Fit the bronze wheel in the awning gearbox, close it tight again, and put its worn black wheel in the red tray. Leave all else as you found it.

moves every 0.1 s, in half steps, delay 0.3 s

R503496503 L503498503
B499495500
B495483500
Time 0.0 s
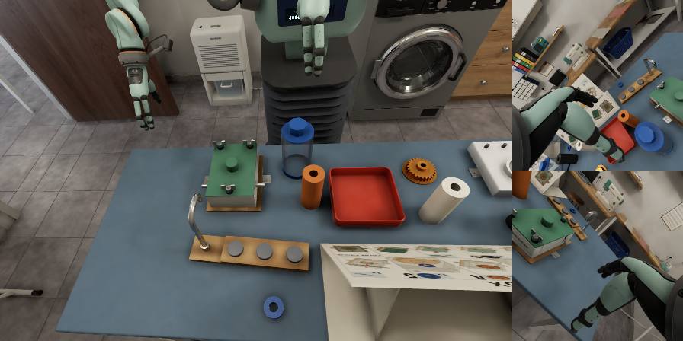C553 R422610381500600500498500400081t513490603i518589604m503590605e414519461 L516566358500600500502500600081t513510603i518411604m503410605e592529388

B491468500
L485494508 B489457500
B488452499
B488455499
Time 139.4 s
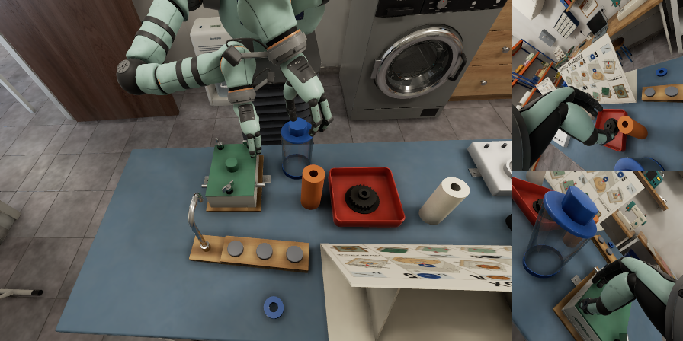C553 R486628363500600500513500401033t515515605i517560605m504561605e411596402 L513587338500600500433500574037t512485605i518436605m503436605e563537392

Rt499505499
hold
Rt499504499
Rt498504499
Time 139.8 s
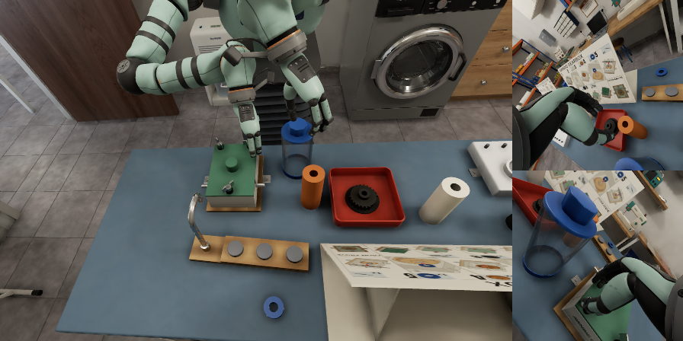C553 R486628363500600500512500401031t515517605i517560605m504561605e411596402 L513587338500600500433500574037t512485605i518436605m503436605e563537392

hold
R503496497
R504496490
R503496484
R502496483t499505499
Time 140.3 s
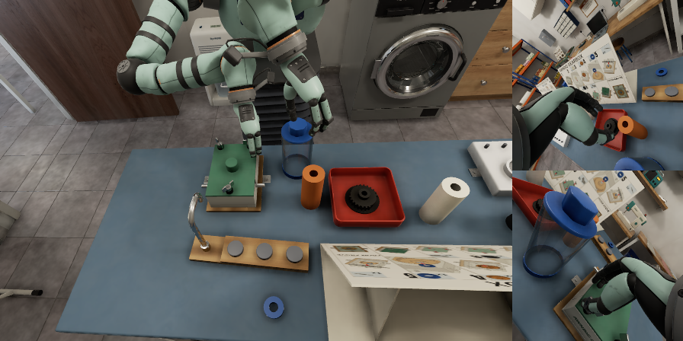C553 R486628363500600500512500401031t514518605i517560605m504561605e411596402 L513587338500600500433500574037t512485605i518436605m503436605e563537392

R496496483t499506499
R492496485
R491496489t498508499
Rt497509498
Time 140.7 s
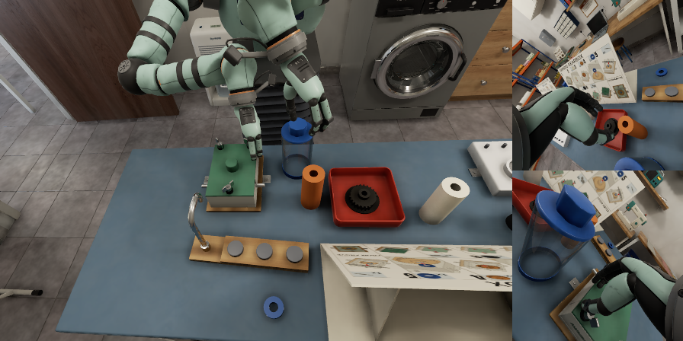C553 R487628360500600500512500401033t513515605i517560605m504561605e412596402 L513587338500600500433500574037t512485605i518436605m503436605e563537392

Rt496511498
Rt495511498
Rt495512498
Rt494513498
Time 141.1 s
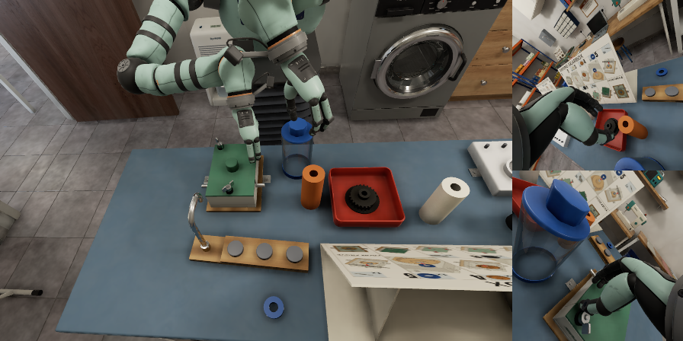C553 R486628358500600500512500401035t515514605i517560605m504561605e411595402 L513587338500600500433500574037t512485605i518436605m503436605e563537392

R500492500
R504482504t494513497
R504470501499496501500t494512497
R497458492500492500500t494508498
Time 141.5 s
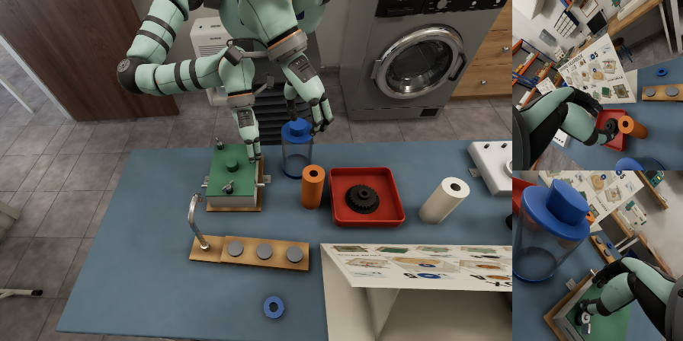C553 R486628358500600500512500401034t515515605i517560605m504561605e411595402 L513587338500600500433500574037t512485605i518436605m503436605e563537392

R486464474500484500500t498499500
R475482453500474500500t502492502
R469494442500466500500t504491502
R465498437499464499500
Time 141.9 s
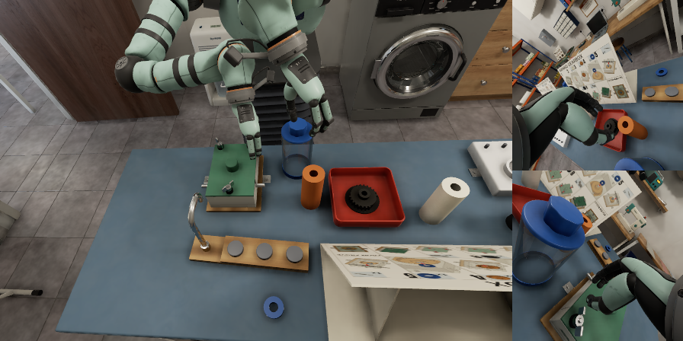C553 R486622357500600500515500401021t509527602i517560605m504561605e411592401 L513587338500600500433500574037t512485605i518436605m503436605e563537392

R465498437499464499500t502496501
R465498437499464499500
R470504444497468500500
R478512459499476501500
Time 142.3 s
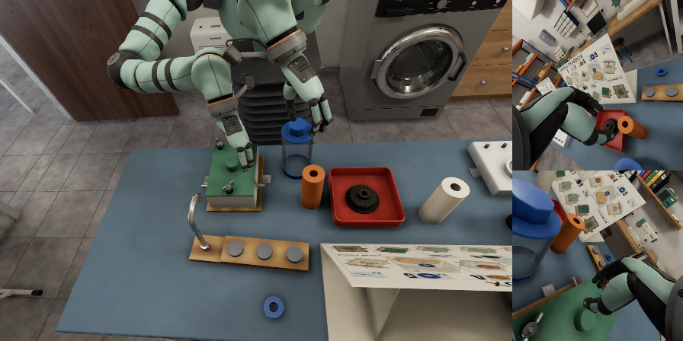C553 R480620345500600501537501407029t512520604i517560605m504561605e407591402 L513587338500600500433500574037t512485605i518436605m503436605e563537392

R487522475500484500500
R497528492
R506522503
R516506503
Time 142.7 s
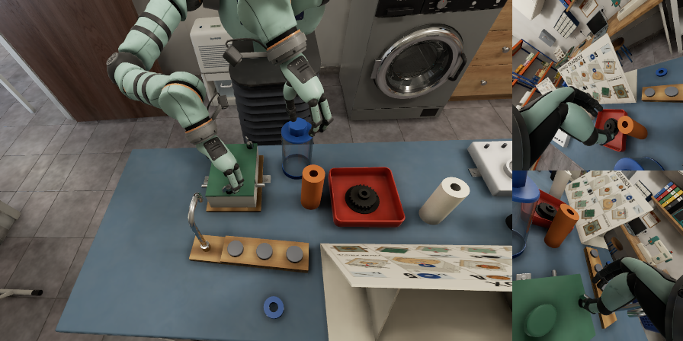C553 R473623332500600501559501420031t513517605i517560605m504561605e408592402 L513587338500600500433500574037t512485605i518436605m503436605e563537392

R526498501
R532498497
R529498486
R518496471t501505499
